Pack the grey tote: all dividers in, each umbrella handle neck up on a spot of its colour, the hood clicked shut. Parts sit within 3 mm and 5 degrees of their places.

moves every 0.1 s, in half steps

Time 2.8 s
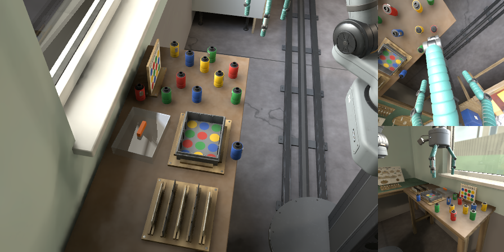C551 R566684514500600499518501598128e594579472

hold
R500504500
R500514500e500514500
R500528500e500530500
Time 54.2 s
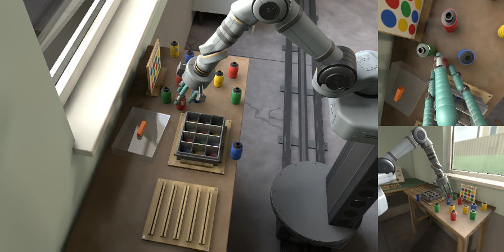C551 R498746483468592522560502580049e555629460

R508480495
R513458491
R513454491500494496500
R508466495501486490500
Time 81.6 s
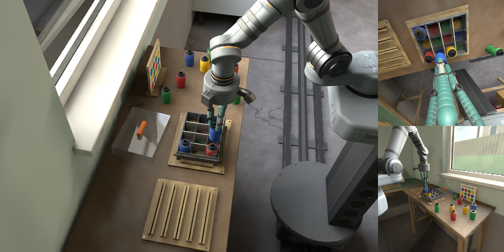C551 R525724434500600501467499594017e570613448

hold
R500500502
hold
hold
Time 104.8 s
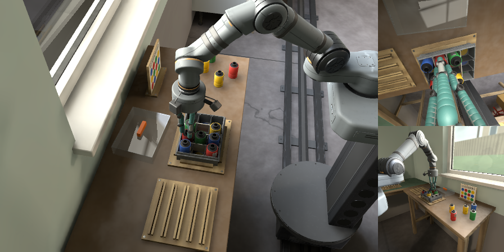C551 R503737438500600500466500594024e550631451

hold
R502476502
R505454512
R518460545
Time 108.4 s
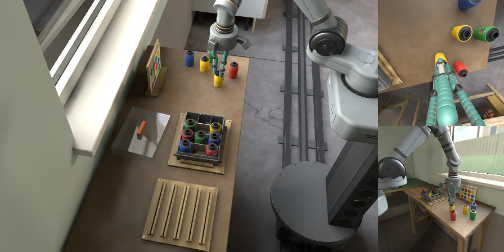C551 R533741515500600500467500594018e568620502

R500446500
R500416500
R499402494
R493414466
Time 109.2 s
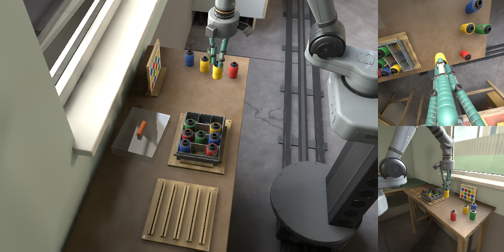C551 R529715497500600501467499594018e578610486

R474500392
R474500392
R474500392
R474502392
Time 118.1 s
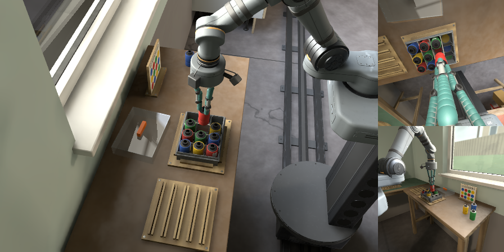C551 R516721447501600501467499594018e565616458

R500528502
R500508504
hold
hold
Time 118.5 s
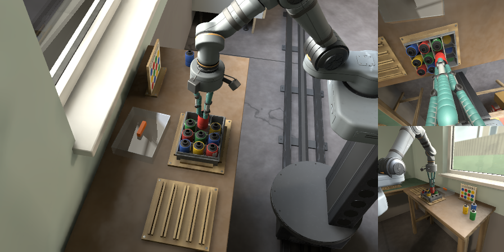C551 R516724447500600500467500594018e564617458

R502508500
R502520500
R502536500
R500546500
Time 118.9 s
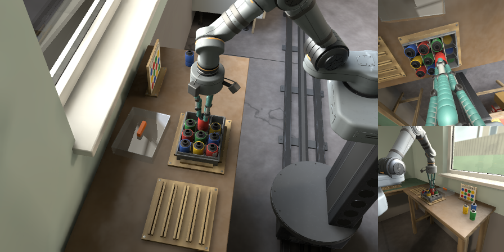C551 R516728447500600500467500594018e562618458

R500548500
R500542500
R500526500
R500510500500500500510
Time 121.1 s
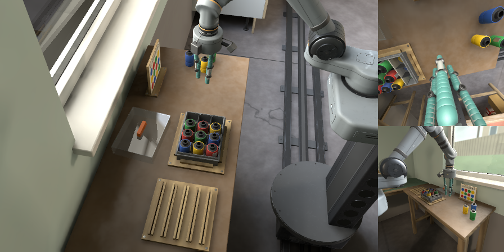C551 R518731500500600499467501594034e564620491

R506504610
R504504610
R504506610
R505510604
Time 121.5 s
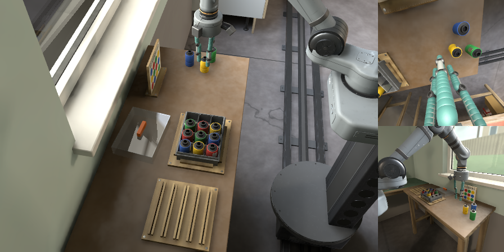C551 R519732525500600499466501594034e564625506

R503520576
R502528544
R500520518
R500508504
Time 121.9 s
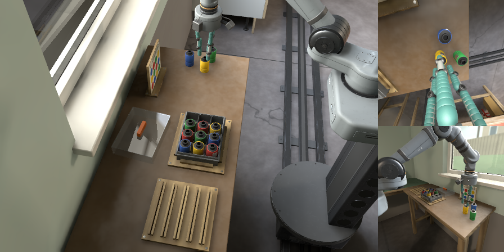C551 R520737536500600499466501594034e564630513

hold
hold
hold
hold
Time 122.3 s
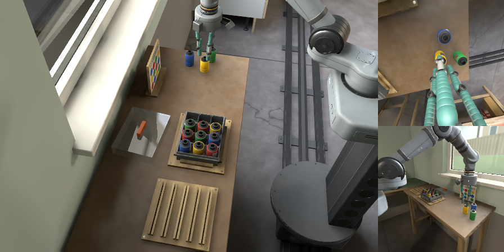C551 R520737536500600500467500594034e564630513

R498516498500500500494
R498530500
R500524500
R500508500500500500482
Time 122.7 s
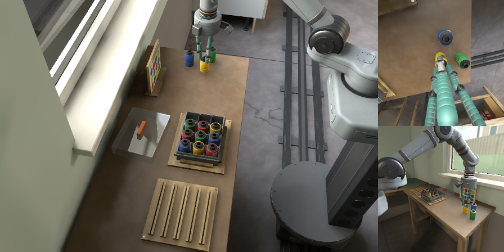C551 R520741536500600500467500594028e562632514

R500500500
R498500500
hold
hold
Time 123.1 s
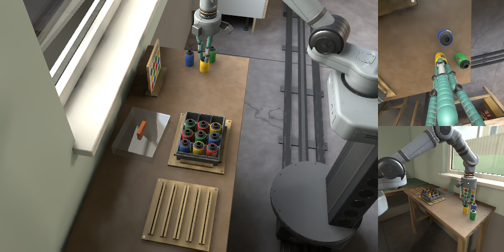C551 R520741536500600500467500594018e562632514

hold
R500496500
R500474500
R500448500
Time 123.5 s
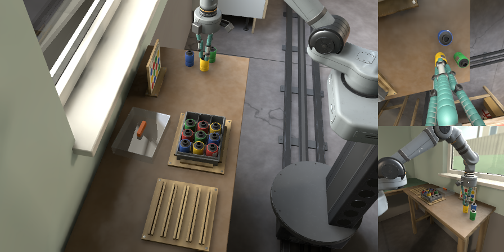C551 R519739536500600500467500594018e563631513

R500420500
R500404496
R495412470
R490432439
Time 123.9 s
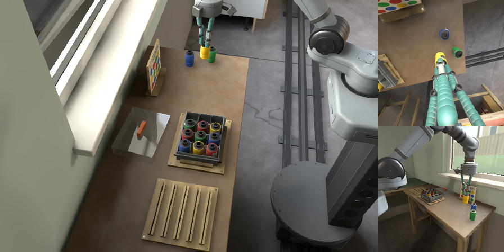C551 R519718532499600500467500594018e568623509

R486462411
R483486397
R480500395
R480502393
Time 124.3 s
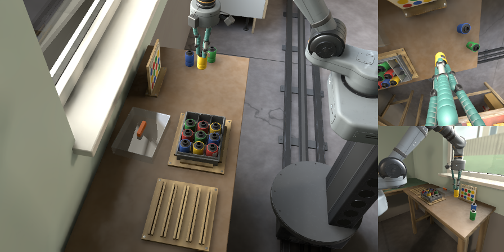C551 R515715510500600500467500594018e568619496

R482500393
R482500393
R482500395
R480500395
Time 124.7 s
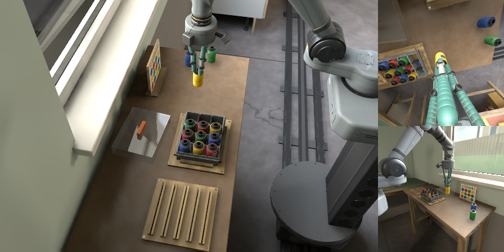C551 R511715487500600500467500594018e565617483

R482500395
R482502395
R483510399
R484524413
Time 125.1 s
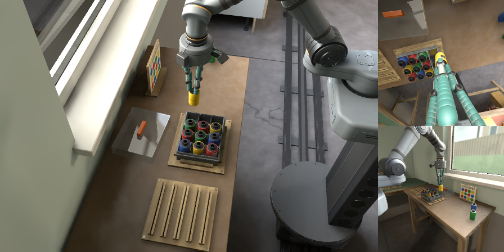C551 R508717464501600501467500594018e562618470

R491538449
R496542482498500502500
R500528500
hold
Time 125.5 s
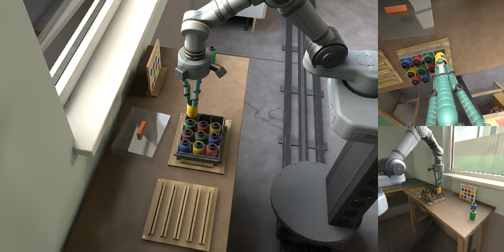C551 R507724460500600500467500594018e558621466

hold
hold
R500510500
R500522500
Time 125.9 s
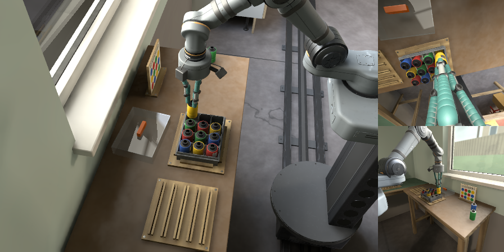C551 R507726460500600500467500594018e558621466

R500536498
R500546498
R500548500
R500540502
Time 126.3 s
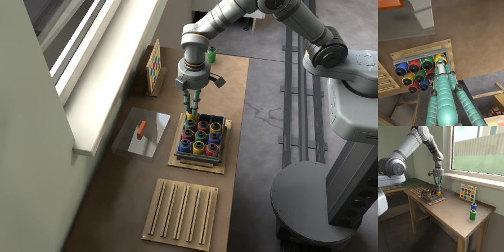C551 R507735460500600500467500594018e554625465

R500524502
R500510500500500500510
R500502500500500500506
hold
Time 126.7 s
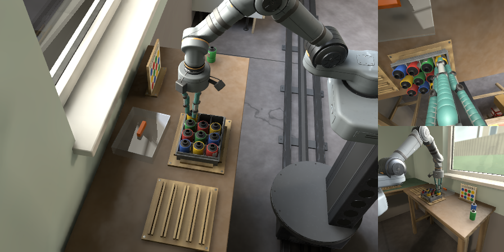C551 R507738460500600500467500594024e553627465

hold
R500500500
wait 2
R500474502
R501452512
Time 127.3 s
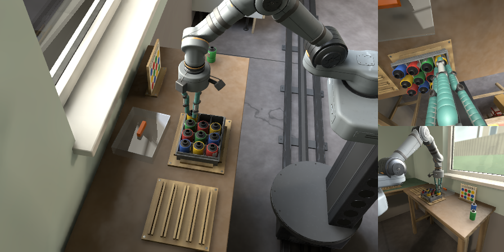C551 R507737460500600500467500594024e554626465

R498458548
R498478587
R496494607
R496502609
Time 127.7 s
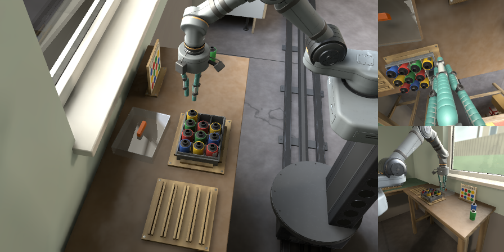C551 R506730476500600500467500594024e556624475

R496504609
R498504609502500500510
R496504611
R498504609
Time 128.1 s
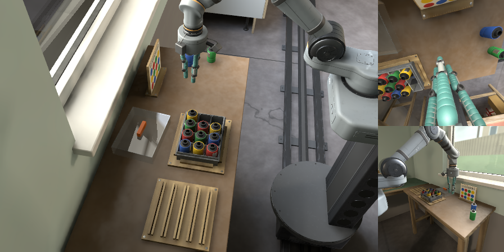C551 R505730500500600500467500594029e556627490

R498504607
R496504609
R496504609
R496504609
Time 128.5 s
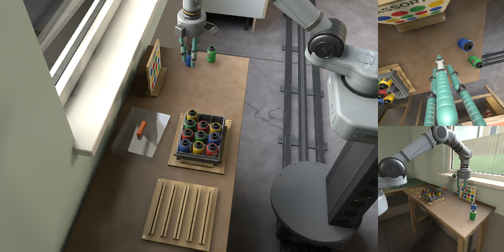C551 R505731524500600500467500594034e555634504

R498506607
R497510601
R497520575
R496528543
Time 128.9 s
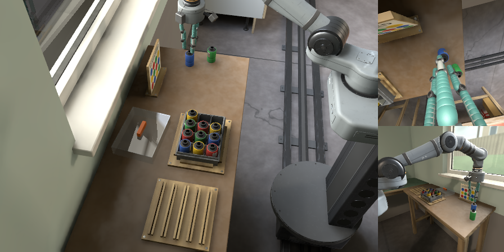C551 R504734544500600499467501594034e554646517

R495520516
hold
hold
R500500500
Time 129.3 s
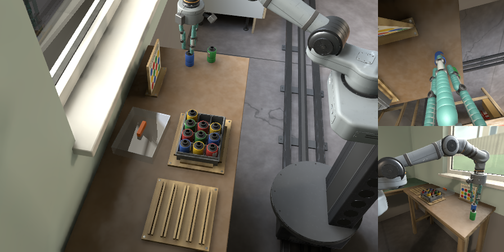C551 R504736546500600500467500594034e554649518

R500504500500500500494
R500516498
R500528498
R500524498
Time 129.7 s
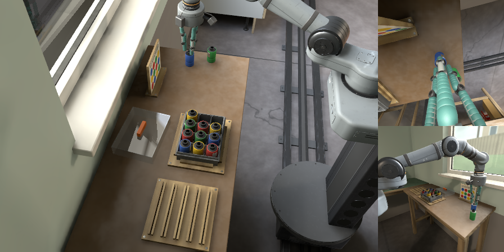C551 R504740546500600500467500594028e553650518

R500510498500500500482
hold
R500498498
hold
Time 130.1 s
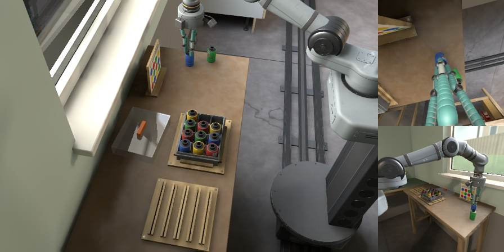C551 R504741546500600500467500594018e553650518

hold
hold
R500496500
R500474500
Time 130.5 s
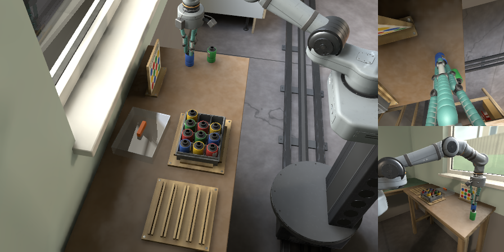C551 R504741546500600500467500594018e553650518

R500448500
R502420500
R503406494
R507412469
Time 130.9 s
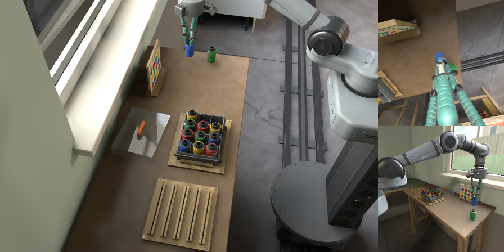C551 R504725546499600500467500594018e556644517

R511432439
R512460413
R515486396
R517500394
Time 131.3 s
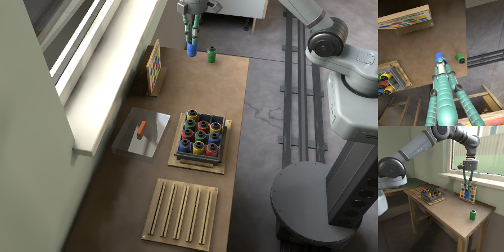C551 R507715528499600500467499594018e560629505

R517500394
R518500394
R518500392
R517500394
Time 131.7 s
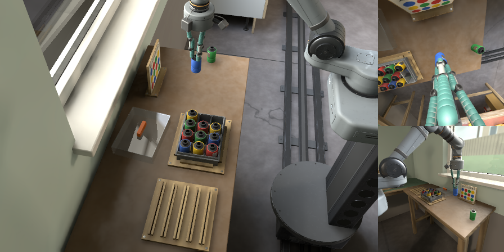C551 R511715505500600501467499594018e564620491

R515500394
R517500394
R517500394
R517500394
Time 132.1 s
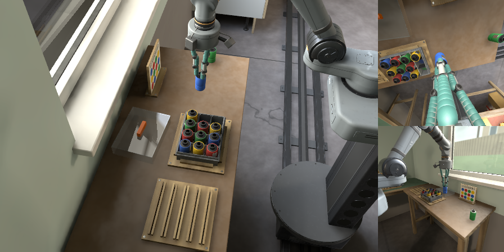C551 R514715482500600501467499594018e567615478

R517502396
R515512402
R514524412
R507536447
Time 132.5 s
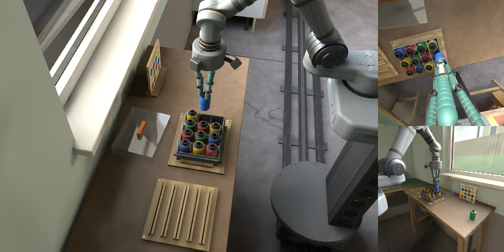C551 R518718460500600501467499594018e568614466

R502542482
R500530500
hold
hold
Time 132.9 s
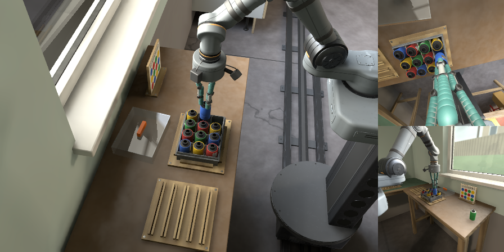C551 R518724458500600500467500594018e565615464

hold
R500508500500500502500
R500520500
R502536500502500502500
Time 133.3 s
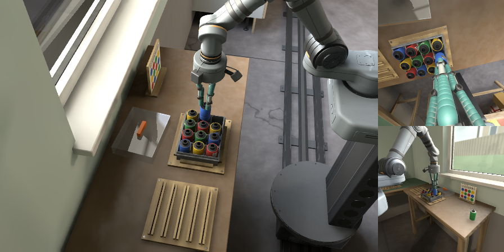C551 R518726458499600500467499594018e565616464

R500548502
R500548500
R498540500
R500524500
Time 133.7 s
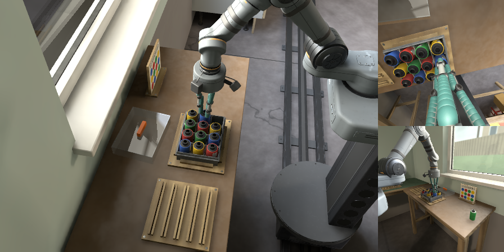C551 R518736458499600501467498594018e560620463

R500510500498500500510
R500502500498500500506
R500500500500500500500
R500500500
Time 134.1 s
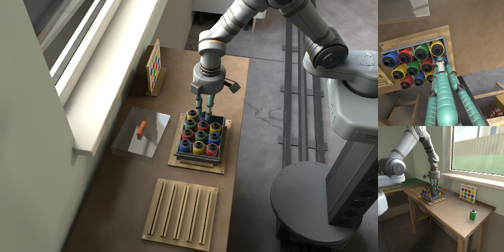C551 R518737458499600501467499594028e559620463

hold
hold
hold
hold
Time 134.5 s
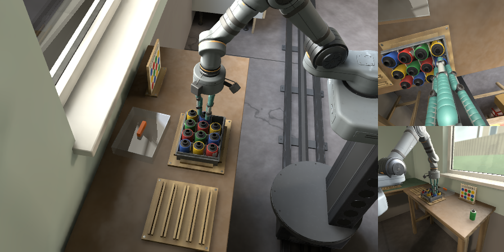C551 R518737458499600501467499594024e559620463

hold
R500474502
R501454510
R506458544
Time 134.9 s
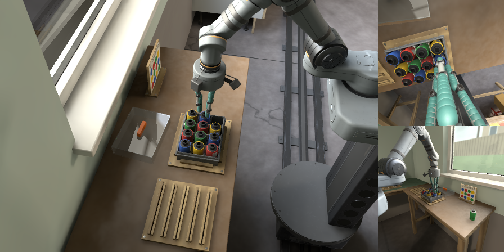C551 R518732459499600501467499594024e562618464

R509476581
R509492604
R510502608
R511504603
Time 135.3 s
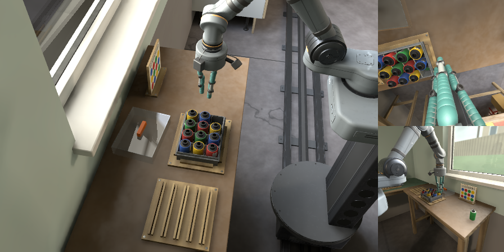C551 R520729479499600500467499594024e565616477

R511502603
R510502606
R510504606500500498510
R512504605
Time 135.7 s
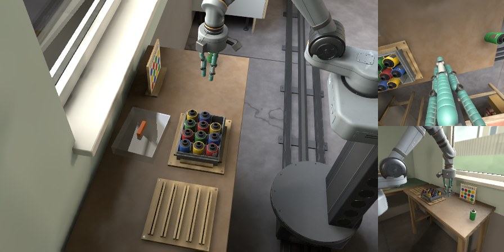C551 R522730502500600500467500594025e567618491

R512504605
R512504605
R510504606
R510502606
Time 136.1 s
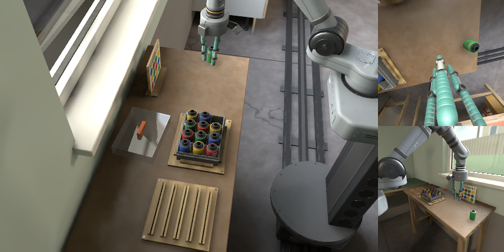C551 R525731525500600499467500594034e568622506

R511504603502500500500
R511506603
R509510598
R506520572
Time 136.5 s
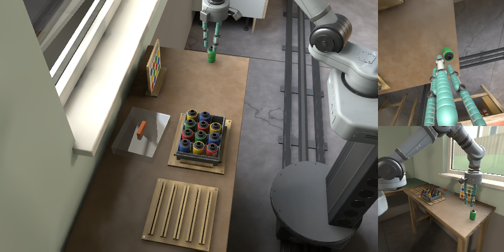C551 R527732548500600500467500594034e569629519

R504528540
R501520514
hold
hold
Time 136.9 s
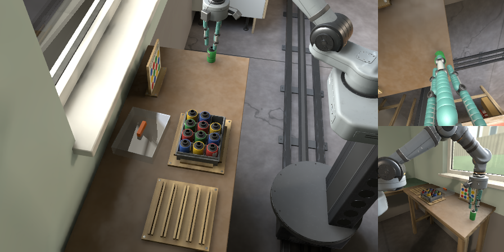C551 R527736553500600500467500594034e569632523

hold
R498516500500500500494
R498530500
R500524500
